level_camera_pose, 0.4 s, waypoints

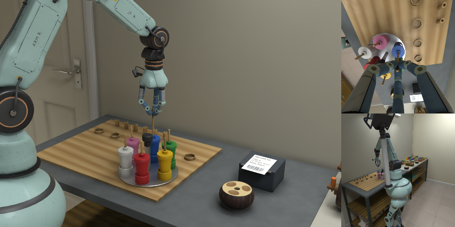R -57 476 1306, -2 100 0, 96 2 29, 2, tips 0 -11 147, 7 4 147, -8 4 147. Base. Camera 683, 0 35 94, 100 -1 0
R486619576498600500596502529002t500500500i500500500m500500500 B500500500

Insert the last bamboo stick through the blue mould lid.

R486630577498600501596502529000t500505498i495496497m506497497
